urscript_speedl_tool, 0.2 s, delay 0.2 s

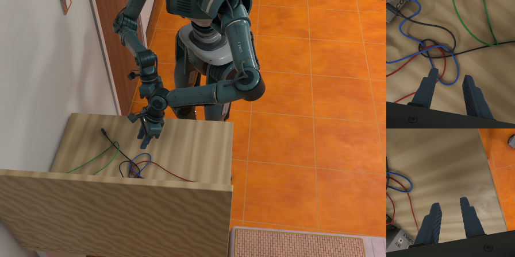R -176 1235 1121, 11 93 -35, 30 30 90, 29. L -214 1227 961, -39 91 -13, -30 1 95, 38. Base. Camera 2162, -2 77 64, 100 2 0

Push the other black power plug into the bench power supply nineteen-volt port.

speedl(in_tool([0.000, 0.000, 0.000, 0.00, 0.00, 0.00]), a=5) # right
rq_move(188) # right
speedl(in_tool([0.119, 0.100, 0.078, -0.51, 0.00, 1.10]), a=5) # left
rq_move(167) # left
set_base([0.000, 0.000, 0.00])
